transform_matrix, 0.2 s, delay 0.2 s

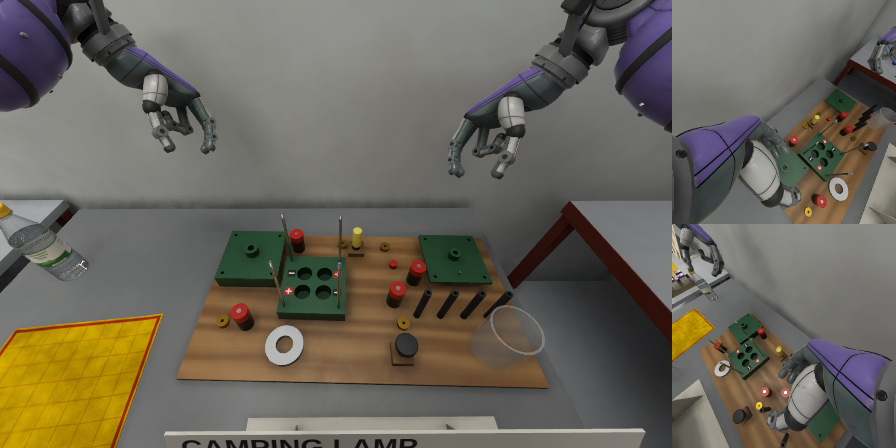R 509 -212 1053, -63 23 -74, 74 48 -47, 50, tips 15 14 124, 24 79 126, 6 79 125, -10 40 66. L 559 238 1065, -61 -23 -76, -75 47 46, 50, tips 15 -14 124, 24 -79 126, 6 -80 125, -10 -41 66. Base. Head 0 47. Camera 175 0 1287, 68 0 -73, 0 -100 0
right matrix: -0.250 0.736 -0.628 0.509 0.846 0.482 0.227 -0.212 0.470 -0.475 -0.744 1.053; gripper: 0.050; thumb: 0.015 0.014 0.124; index: 0.024 0.079 0.126; middle: 0.006 0.079 0.125; ring: -0.010 0.040 0.066
left matrix: -0.246 -0.754 -0.609 0.559 -0.854 0.466 -0.232 0.238 0.458 0.463 -0.759 1.065; gripper: 0.050; thumb: 0.015 -0.014 0.124; index: 0.024 -0.079 0.126; middle: 0.006 -0.080 0.125; ring: -0.010 -0.041 0.066
base: 0.000 0.000 0.000
head: 0.002 0.820

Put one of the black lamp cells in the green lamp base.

right matrix: -0.253 0.737 -0.627 0.508 0.845 0.484 0.228 -0.212 0.471 -0.472 -0.745 1.054; gripper: 0.051; middle: 0.006 0.080 0.125
left matrix: -0.250 -0.737 -0.628 0.564 -0.846 0.481 -0.228 0.239 0.470 0.474 -0.744 1.054; middle: 0.007 -0.080 0.125; ring: -0.010 -0.040 0.066
